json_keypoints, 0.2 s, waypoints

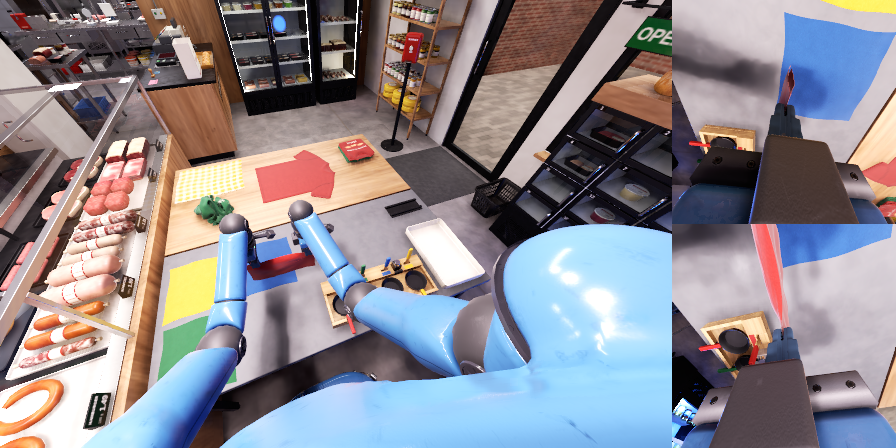R 582 -99 208, 0 -1 -100, 100 -9 0, 2. L 599 98 208, 1 0 -100, 100 -8 1, 2. Base. Camera 103 -28 938, 60 -23 -77, -36 -93 0
{"right": {"points": [581.2, -98.4, 327.7, 570.7, -98.2, 207.6, 592.7, -100.3, 207.7]}, "left": {"points": [598.4, 98.4, 327.6, 610.3, 97.3, 207.7, 588.4, 99.1, 207.5]}, "base": [0.0, 0.0, 0.000]}

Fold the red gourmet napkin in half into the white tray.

{"right": {"points": [580.7, -98.8, 327.1, 570.6, -98.7, 207.1, 590.5, -100.4, 207.1]}, "left": {"points": [598.2, 98.7, 326.8, 609.5, 97.6, 206.9, 588.9, 99.3, 206.7]}, "base": [-0.2, 0.3, 0.000]}
